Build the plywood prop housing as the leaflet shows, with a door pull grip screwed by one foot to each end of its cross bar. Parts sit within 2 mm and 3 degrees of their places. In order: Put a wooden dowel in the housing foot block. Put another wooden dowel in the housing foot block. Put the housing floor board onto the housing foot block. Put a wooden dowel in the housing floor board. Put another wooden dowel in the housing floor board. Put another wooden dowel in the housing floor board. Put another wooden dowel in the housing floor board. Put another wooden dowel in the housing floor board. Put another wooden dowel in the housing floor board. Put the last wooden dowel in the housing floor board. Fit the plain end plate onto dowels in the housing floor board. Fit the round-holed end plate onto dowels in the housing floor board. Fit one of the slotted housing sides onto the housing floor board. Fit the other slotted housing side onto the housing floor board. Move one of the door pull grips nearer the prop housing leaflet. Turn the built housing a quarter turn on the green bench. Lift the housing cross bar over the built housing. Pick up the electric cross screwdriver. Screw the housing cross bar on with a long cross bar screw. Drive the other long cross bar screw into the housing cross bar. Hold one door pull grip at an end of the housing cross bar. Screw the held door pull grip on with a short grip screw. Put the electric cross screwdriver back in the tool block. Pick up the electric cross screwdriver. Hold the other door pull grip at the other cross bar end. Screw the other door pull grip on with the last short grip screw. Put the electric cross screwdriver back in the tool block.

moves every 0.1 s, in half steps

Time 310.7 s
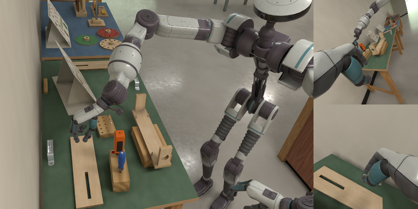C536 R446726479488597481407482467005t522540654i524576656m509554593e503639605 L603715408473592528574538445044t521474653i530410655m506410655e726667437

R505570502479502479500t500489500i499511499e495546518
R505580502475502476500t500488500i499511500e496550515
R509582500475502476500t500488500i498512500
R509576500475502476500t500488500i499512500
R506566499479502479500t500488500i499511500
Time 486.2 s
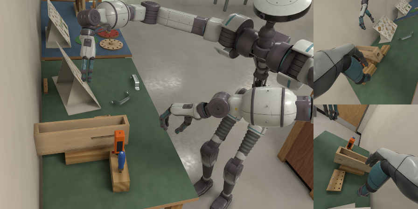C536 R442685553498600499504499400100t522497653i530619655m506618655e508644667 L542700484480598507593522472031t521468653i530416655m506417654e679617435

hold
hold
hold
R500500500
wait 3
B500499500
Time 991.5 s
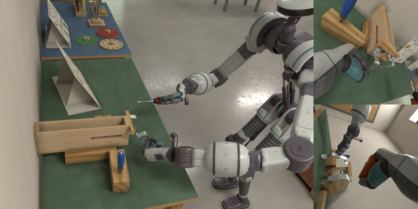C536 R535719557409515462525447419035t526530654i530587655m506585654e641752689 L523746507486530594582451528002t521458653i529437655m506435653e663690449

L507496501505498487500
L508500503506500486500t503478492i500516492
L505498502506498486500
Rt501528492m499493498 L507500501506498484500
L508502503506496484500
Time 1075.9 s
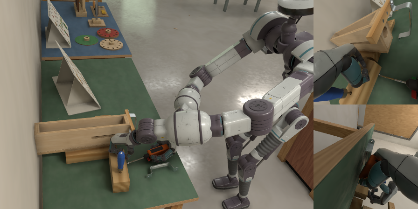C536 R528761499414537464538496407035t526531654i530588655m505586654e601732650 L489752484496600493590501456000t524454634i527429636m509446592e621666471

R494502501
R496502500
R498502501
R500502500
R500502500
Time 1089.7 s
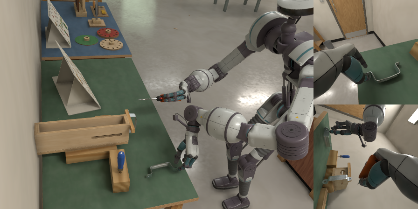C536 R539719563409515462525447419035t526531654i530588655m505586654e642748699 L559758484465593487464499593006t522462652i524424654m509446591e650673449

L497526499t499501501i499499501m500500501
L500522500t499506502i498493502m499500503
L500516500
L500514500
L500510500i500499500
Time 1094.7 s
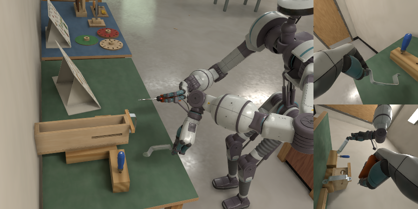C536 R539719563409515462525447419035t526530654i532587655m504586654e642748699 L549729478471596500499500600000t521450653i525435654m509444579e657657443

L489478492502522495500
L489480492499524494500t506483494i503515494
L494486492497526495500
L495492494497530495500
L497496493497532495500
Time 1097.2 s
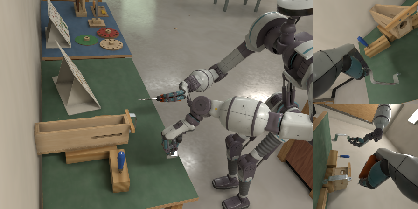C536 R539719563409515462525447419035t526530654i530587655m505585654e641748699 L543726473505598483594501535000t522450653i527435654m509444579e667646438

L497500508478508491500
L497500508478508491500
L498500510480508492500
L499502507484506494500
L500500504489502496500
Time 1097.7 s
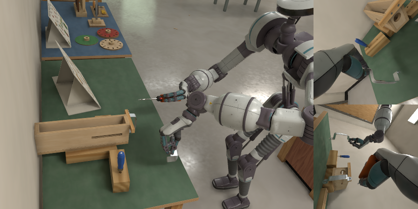C536 R539719563409515462525447419035t526530654i530587655m505585654e641748699 L543726474509594466596501528000t523450653i527435654m509444579e660645441

L499500503495502498500e491492504
hold
hold
hold
hold
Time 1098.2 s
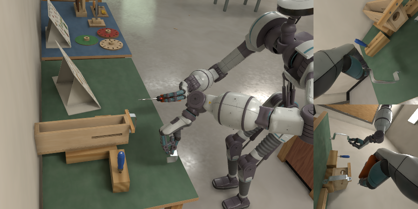C536 R539719563409515462525447419035t526530654i530587655m505585654e642748699 L543726474510593465596500528000t523450653i527435654m509444579e659644442

hold
L500500500492500497500
L499500503484500494500
L496500506477500493500
L495500507474500492500
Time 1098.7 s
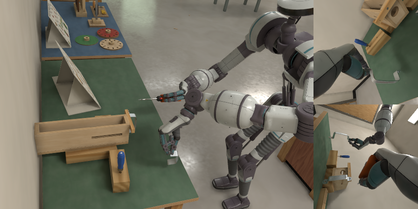C536 R539719563409515462525447419035t526530654i530587655m505585654e642748699 L542726474512589456596500528000t523450653i527435654m509444579e655644443

L496502506473500491500
L498504505473500491500e453492527
L497502504472500491500
L497502504472500491500
L498506505472498491500
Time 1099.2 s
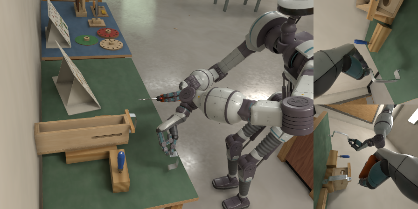C536 R539719563409515462525447419035t526530654i530587655m505585654e642748699 L542726474519573435596500528000t523450653i527435654m509444579e644643450

L497504504472498491500
L495502504474500492500
L497504504479500493500e464496526
L499502503484500494500
L501500502489500496500
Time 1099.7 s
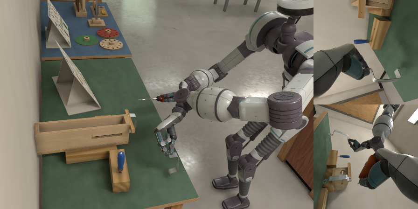C536 R539719563409515462525447419035t526530654i530587655m505585654e642748699 L541727474523559423596500528000t523450653i527435654m509444579e634643456

L501500502495500498500
L500502500497500499500
L500500500497500499500
hold
hold
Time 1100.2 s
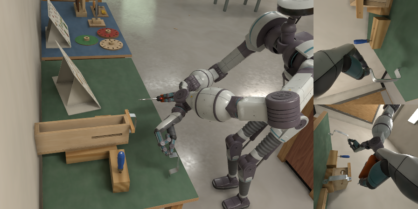C536 R539719563409515462525447419035t526530654i530587655m505585654e642748699 L541727474523556421596500528000t523450653i527435654m509444579e633643457

hold
R497498512
R492498526
R490498536
R491498537
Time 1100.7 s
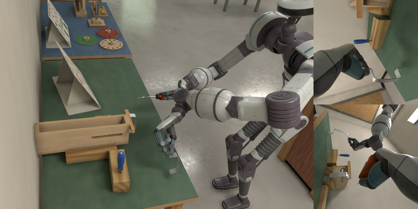C536 R537719569409515462525447419035t526530654i530587655m505585654e641746703 L541727474523556421596500528000t523450653i527435654m509444579e633643457

R491498533
R492498526
R495498513
hold
hold
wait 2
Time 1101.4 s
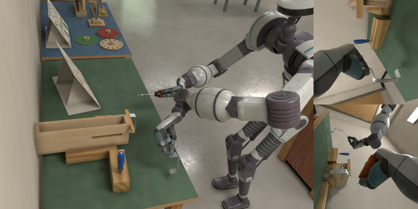C536 R536719573409515462525447419035t526530654i530587655m505585654e642744708 L541727474523556421596500528000t523450653i527435654m509444579e633643457

R501498502
hold
R503498501
hold
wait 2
L500506500
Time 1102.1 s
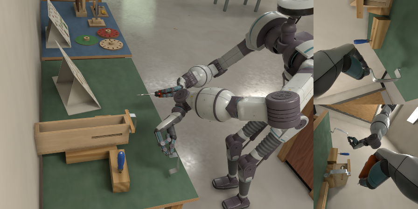C536 R536719573409515462525447419035t526530654i530587655m505585654e642744708 L541727474523556421596500528000t523450653i527435654m509444579e633643457

L500514500
L501520502
L499518503
L498514510503500501500
L497512517
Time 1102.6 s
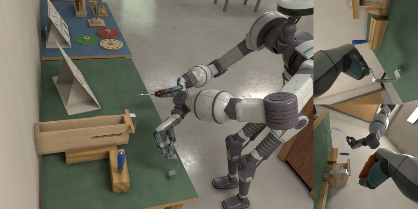C536 R536719573409515462525447419035t526530654i530587655m505585654e642744708 L541730474523556421596500528000t523450653i526434654m509444579e632646458

L499512521504500500500
L497514521504500500500
L495518522507500501500e489504510
L496520524510500502500
L493510528512500503500
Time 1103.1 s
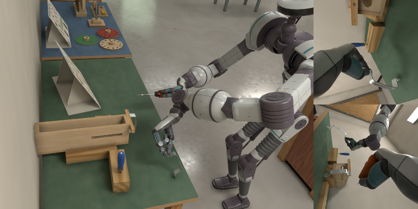C536 R536719573409515462525447419035t526530654i530587655m505585654e642744708 L539733481523561424596500528000t523450653i526434655m509444579e630647460

L496514533515500504500
L496520533519500507500t508484494
L497524530521500507500
Rt499527492 L497524526523500507500
L497522526523500507500
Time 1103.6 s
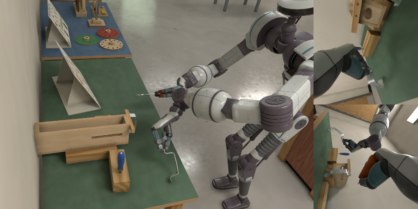C536 R536719573409515462525447419035t526530654i530587655m505585654e642744708 L538738489520573435596499528000t525450653i526434655m509444579e630651459

L500520522521500507500e514508489
L500514518519500507500
L501508511
L500504504t502484493
hold
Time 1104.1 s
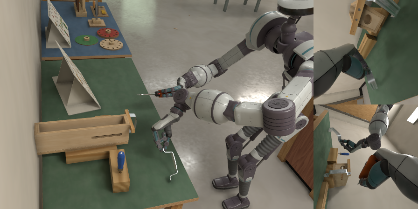C536 R536719573409515462525447419035t526530654i530587655m505585654e642744708 L538742494517581444596500528000t527450653i526434655m509444579e633653458

hold
L501510506508500503500
L502522513516502506500
L502532514520502506500
L501534515523500507500t501484494
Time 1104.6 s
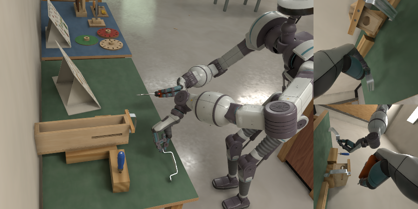C536 R536719573409515462525447419035t526530654i530587655m505585654e642744708 L538746496514586451596500528000t527450652i526434655m509444579e635655456

L502538517523500507500
L502540514523500507500e519520489
L503540512520500506500e517518490
L503542510519500507500e516522492
L503540507516500506500e516522492
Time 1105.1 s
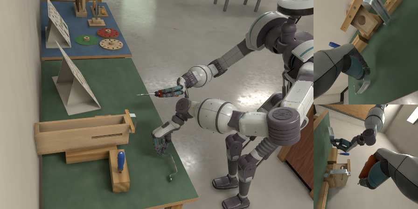C536 R536719573409515462525447419035t526530654i530587655m505585654e642744708 L538757501510594468596499528000t527450652i526434655m509444579e639661454

L501534502513500505500t500485494i502517493
L503528501511500504500
L503520501508500503500
L503512501
L500508500
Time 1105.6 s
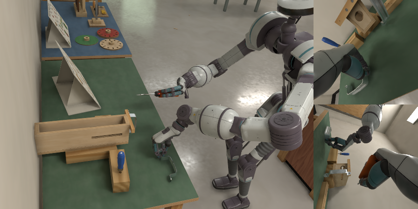C536 R536719573409515462525447419035t526530654i530587655m505585654e642744708 L538763501508597476596500528000t526450652i526434655m509444579e642665453

Lt499485495
hold
hold
Lt499492497i500509497
Lt500500499i500501500
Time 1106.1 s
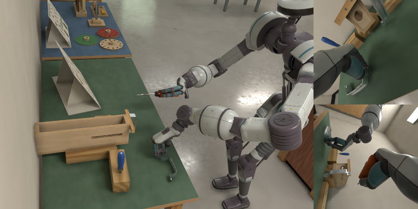C536 R536719573409515462525447419035t526530654i530587655m505585654e642744708 L538764501507597476596500528000t526450653i526434655m509444579e642665453

Lt500501500i500499500
hold
Lt501500500i500499500
Lt500501500
Lt500505499i500495499m500500501
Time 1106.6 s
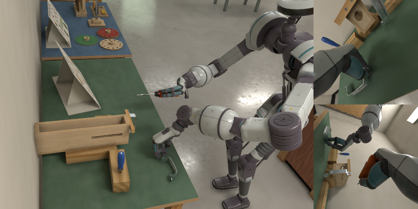C536 R536719573409515462525447419035t526530654i530587655m505585654e642744708 L538764501507597476596500528000t526452653i526431655m509444579e642665453

Lt498511500i499489499m500501506
Lt497509501i498491500m500502509
Lt496506501m500502509
Lm500500507
Lm500500503
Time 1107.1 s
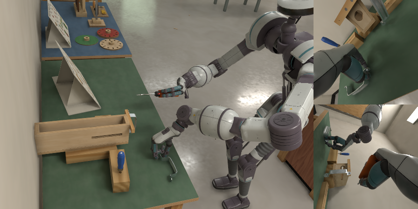C536 R536719573409515462525447419035t526530654i530587655m505585654e642744708 L538764501507597476596500528008t522462653i524422655m509446589e642665453

Lm500500503
Lm500500503
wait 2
L501494502
L498482505
L502468504503500501500
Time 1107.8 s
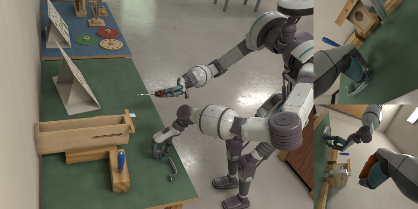C536 R536719573409515462525447419035t526530654i530587655m505585654e642744708 L538762502507597476596500528008t522462653i524422655m509446593e642664453

L508458494507500501500
L518450478512500503500e544472468
L527444463519500507500e568466456
L530446461520500506500
L526456466518500505500
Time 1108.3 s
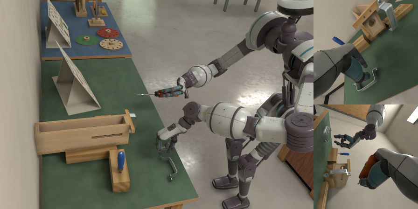C536 R536719573409515462525447419035t526530654i530587655m505585654e642743708 L542751497504599486596500528008t522462653i524422655m509446593e654658444

L515474480512500503500
L505488491
hold
hold
hold
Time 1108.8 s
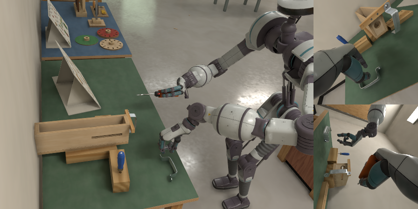C536 R536719573409515462525447419035t526530654i530587655m505585654e642744708 L544746494502600493596500528008t522462653i524422655m509446593e660657442

Lt500501501i499497501
Lt499512502i500485502m499498513
Lt499530503i502467502m498485539
Lt500542500i503458499m497449557
Lt501538497i506467498m498434548
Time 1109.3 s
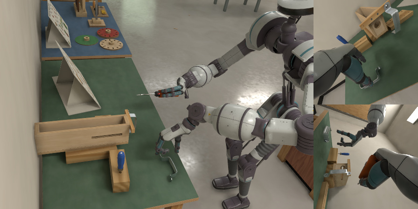C536 R536719573409515462525447419035t526530654i530587655m505585654e642744708 L544746494502600493596500528074t521496656i525384657m506419644e660657442

Lt501525495i505479496m499445522
Lm500466504
Lm500485499
hold
hold
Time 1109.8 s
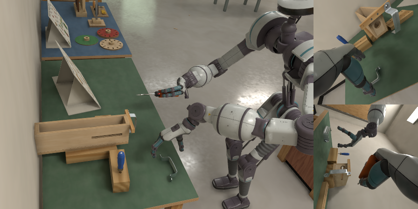C536 R536719573409515462525447419035t526530654i530587655m505585654e642744708 L544746494502600493596500528119t522513652i530370654m506370654e660657442

Lm500499500
L502500499t500493502i500501501m500501500
L514506491492498497500t500490502i500505501m500505500
L525514483485496496500t500487501i500508501m500509500
L534520479481494493500t500488500i500510500m500511500
L537522476480492494500t499490500i500510500m500511500
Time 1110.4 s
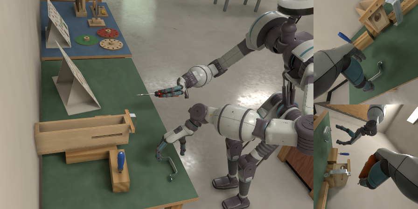C536 R536719573409515462525447419035t526530654i530587655m505585654e642744708 L550749490506598483595500531097t522498653i530381655m506380654e660657442

L529516482484494494500t499490500i500510500m500511500
L519510489489498496500t500490500i500510500m500511500
L511504495494498496500t500489500i500511500m500511500
L505504497t500489500i500511500m500511500
L502502499497500499500t500491500i500511500m500511500
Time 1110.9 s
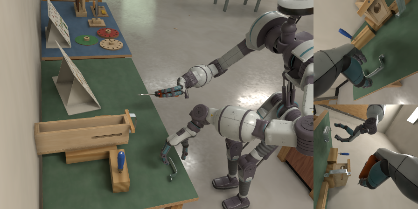C536 R536719573409515462525447419035t526530654i530587655m505585654e642744708 L554751488509597476594500533066t521483653i530397655m506397655e660658442

Lt500491500i500511500m500511500
Lt500492500i500511500m500511500
Lt500492500i500511500m500512500
Lt500491500i500511500m500512500
Rt501528492m501493498 Lt500491500i500505500m500505500
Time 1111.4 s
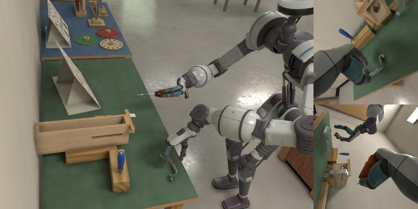C536 R536719573409515462525447419035t526530654i530587655m505585654e642744708 L554751488509597476594500533036t521471654i530414655m506415655e660658442

Lt500497500i500505500m500504500
Lt500497500m500502500
Lt501497499i500504499m500503499
Lt500499500i500501500m500501500
Lt500499500
hold
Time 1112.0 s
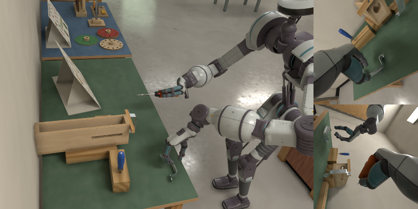C536 R536719573409515462525447419035t526530654i530587655m505585654e642744708 L554751488509597476594500533029t521467653i529418655m506418655e660658442

hold
hold
L500520500e493502503
L500542500e489510505
L502554499
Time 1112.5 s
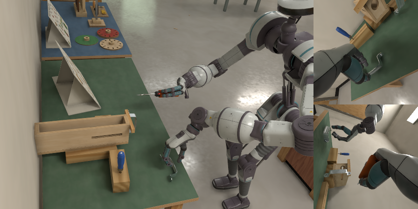C536 R537719573409515462525447419035t526530654i530587655m505585654e642744708 L554755488509597476594500533028t521466653i529417655m506417655e659659442

L501548497
L500534500
L500524500
L500514500
L500508500
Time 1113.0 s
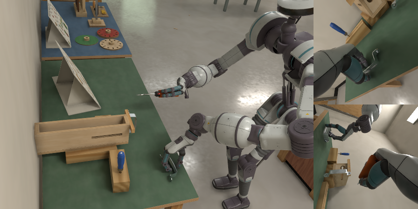C536 R536719573409515462525447419035t526530654i530587655m505585654e642744708 L554764487509597476594500533028t521466653i529418655m506417655e658663444

hold
hold
Lt500498500i501502500m500502500
Lt500495500i500505500m500505500
Lt500495500m500505500
Lt500495500i500505500m500505500
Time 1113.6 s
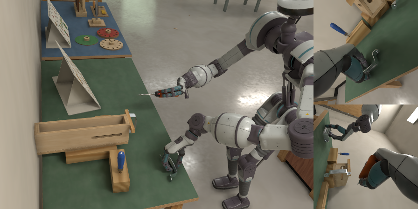C536 R536719573409515462525447419035t526530654i530587655m505585654e642744708 L553764487508597476594500533020t522462653i529421655m506422655e658663444

Lt500495500i500506500m500505500
Lt500495500i500506500m500505500
Lt500495500i500506500m500505500
Lt500495500i500507500m500505500
Lt500495500i500507500m500505500
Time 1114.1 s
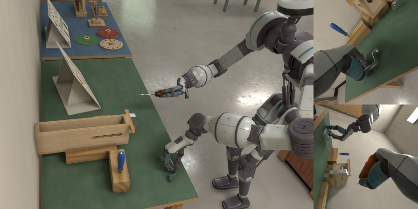C536 R536719573409515462525447419035t526530654i530587655m505585654e642744708 L553764487508597476594500533006t522456654i529428656m506429655e658663444

Lt500495500i500508499m500506500
Lt500495498i500505498m500502499
Lt501486495i500509496m500504497
Lt502478491i500513494m500506496
Lt502476491i500515494m500507496
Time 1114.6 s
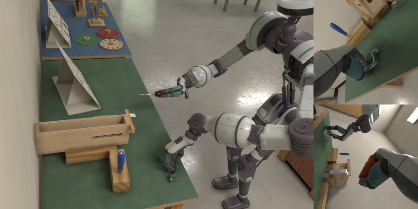C536 R536719573409515462525447419035t526530654i530587655m505585654e642744708 L553764487508597476594500533002t522453653i530431655m506431654e658663444

Li500516493m501508496
Li499516494
hold
hold
L502490499
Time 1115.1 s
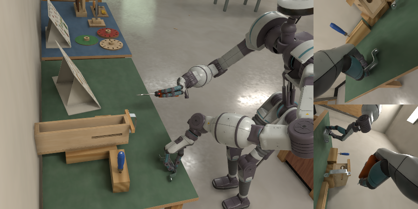C536 R536719573409515462525447419035t526530654i530587655m505585654e642744708 L554764488508597476594500533002t522453653i529431655m506431654e658663444

L502474499
R500498500 L500456500t502480493i500514495m500507497e507474492
L500446500t501484495i500511496m500506498e505470493
L500448500t502483494i500512496
L501458502i500512495m500506497
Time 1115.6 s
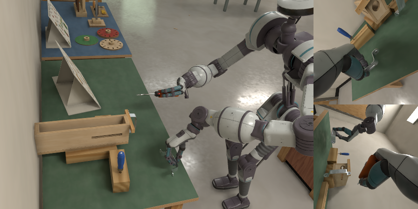C536 R536719573409515462525447419035t526530654i530587655m505585654e642744708 L554753488508597476594500533002t522454653i530431655m506431655e660658442

L500472500t502480493i500513495m500507497
L499482498t502478492i499515494m500508496
L500490500t502477491
L501494502
hold
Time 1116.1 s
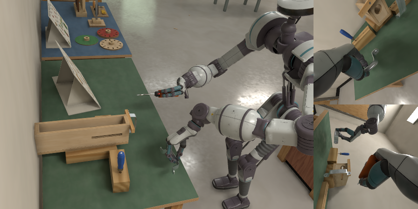C536 R536719573409515462525447419035t526530654i530587655m505585654e642744708 L554749487509597476594500533002t522453653i529431655m505431654e660657441

L500498500
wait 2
L503492510509498505500
L504482518515498508500
L500474518524500513500
L492474515531500514500e538494486
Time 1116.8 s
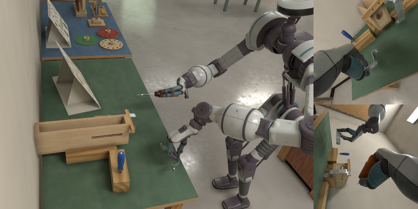C536 R536719573409515462525447419035t526530654i530587655m505585654e642744708 L554747490505598482594501534002t522453653i529431655m505431654e664657440

L486472511536500514500e540492485
L479472508536500516500e538494486
L475472508538502515500
L472470507538502515500
L470468508538502515500
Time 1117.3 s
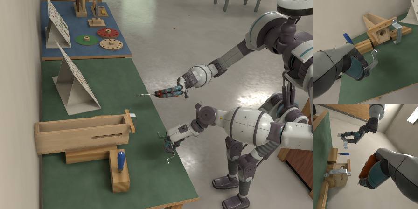C536 R536719573409515462525447419035t526530654i530587655m505585654e642744708 L547739495492598517594502534002t522453653i529431655m505431654e673656437

L470470508538502515500
L470472508537502513500
L471474509537502513500
L472478511538502515500e506502499
L476482514538502515500
